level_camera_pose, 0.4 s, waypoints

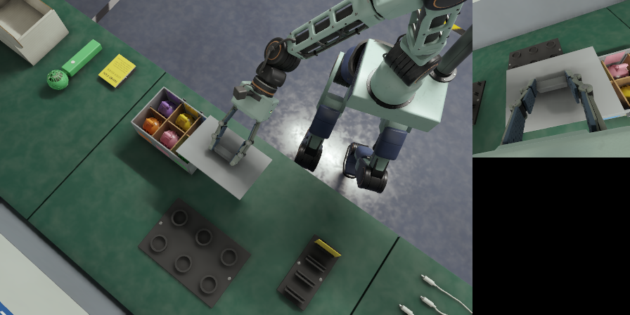R -28 924 327, -49 59 -64, -79 1 62, 59. Base. Camera 1083, 0 95 31, 100 0 0
R493731332451559436421501562059 B500500500

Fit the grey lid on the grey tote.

R469734348456569443421500561050
